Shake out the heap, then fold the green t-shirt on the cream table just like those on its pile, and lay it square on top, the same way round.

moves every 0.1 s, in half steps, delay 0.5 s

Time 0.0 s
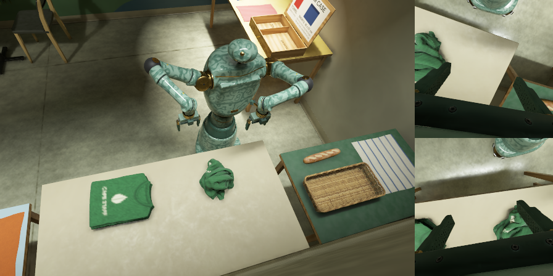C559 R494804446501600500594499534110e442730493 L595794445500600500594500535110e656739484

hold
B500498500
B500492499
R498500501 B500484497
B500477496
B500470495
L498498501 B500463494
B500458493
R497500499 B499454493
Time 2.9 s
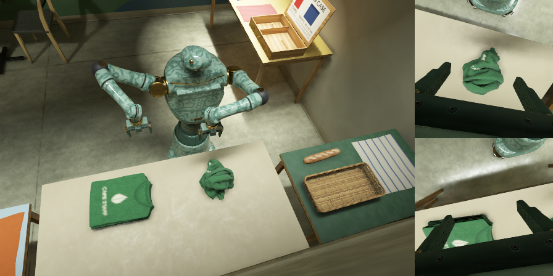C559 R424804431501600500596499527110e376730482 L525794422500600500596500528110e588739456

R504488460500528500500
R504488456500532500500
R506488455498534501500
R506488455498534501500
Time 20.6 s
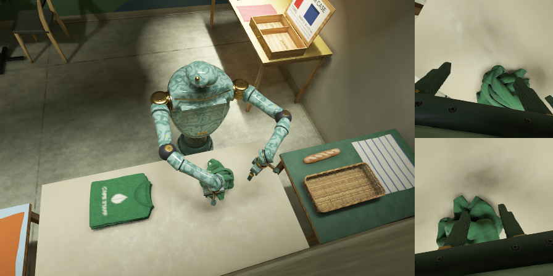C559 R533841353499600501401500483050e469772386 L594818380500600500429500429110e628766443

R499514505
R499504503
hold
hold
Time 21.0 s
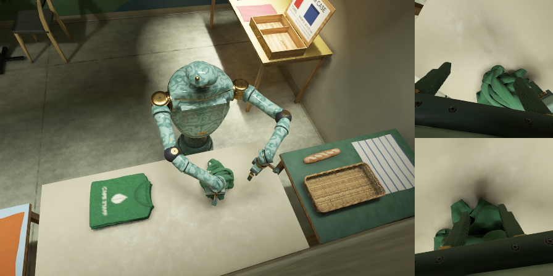C559 R536858357499600500401499490050e474783389 L594818380500600500429500429110e628766443

hold
hold
R498500501
R498502501
R496504500
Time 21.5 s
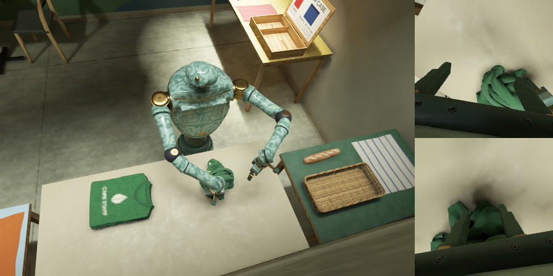C559 R536861357500600500400500491050e474786389 L594818380500600500429500429110e628766443

R494508501
R494510501
R494510501
R496508500
R497510502
R498510501
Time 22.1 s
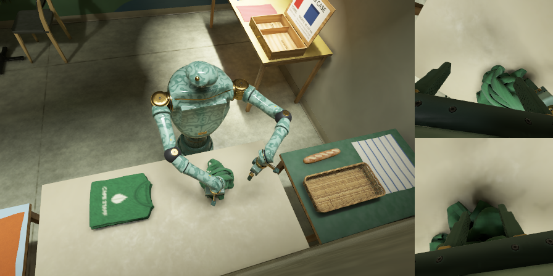C559 R536862357500600500400500491050e474786389 L594818380500600500429500429110e628766443

R498512501
R498510501
R499510503
R499510503
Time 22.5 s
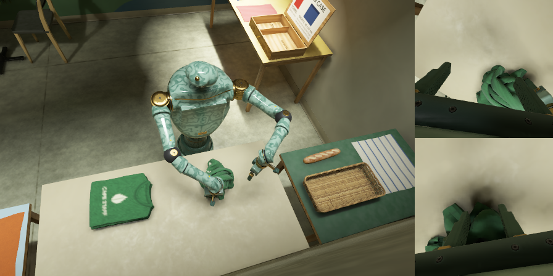C559 R535864357500600500400500491050e473787389 L594818380500600500429500429110e628766443

R500512500
R500512500
R501510502
R499510503
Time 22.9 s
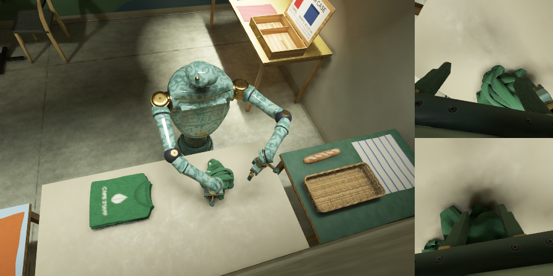C559 R535867357500600500400500491050e474789390 L594818380500600500429500429110e628766443

R498512501
R498514501
R500498500
hold
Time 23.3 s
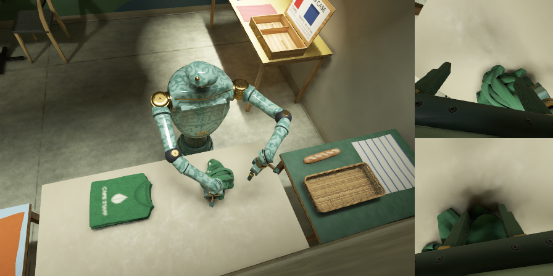C559 R535869358500600500400500491050e475790391 L594818380500600500429500429110e628766443

hold
hold
hold
hold
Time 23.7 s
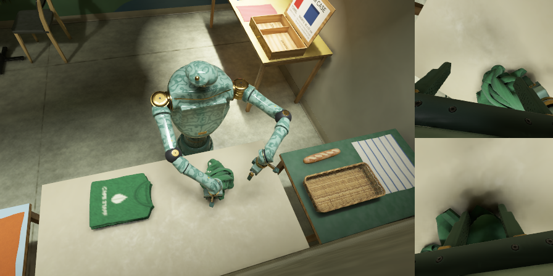C559 R535870358501600500400501491050e475791391 L594818380500600500429500429110e628766443

R498500501498500501488
hold
hold
hold
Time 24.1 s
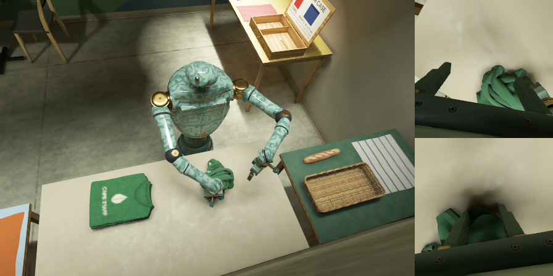C559 R535870357500600500400500491050e475791391 L594818380500600500429500429110e628766443

R500502500501500502490
hold
hold
hold
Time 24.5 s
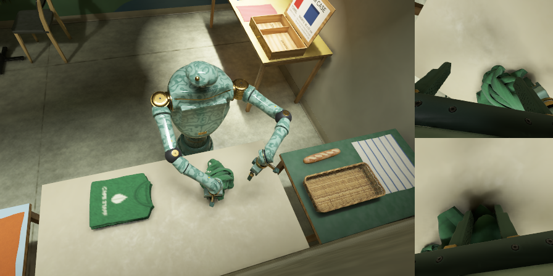C559 R535870358500600499400500491038e475791391 L594818380500600500429500429110e628766443

R498502501500500500490
hold
hold
hold
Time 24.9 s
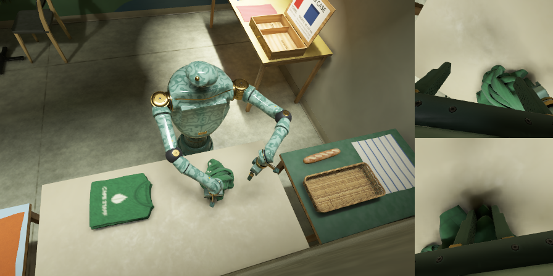C559 R535870357500600500400500491028e475791391 L594818380500600500429500429110e628766443

R500502500500500500491
hold
R498502501
hold
R498502501498500501495
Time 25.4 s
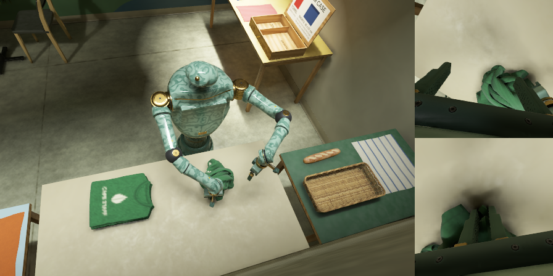C559 R535870358500600500400500491019e475791391 L594818380500600500429500429110e628766443

R500502500498500501495
hold
R498502501
hold
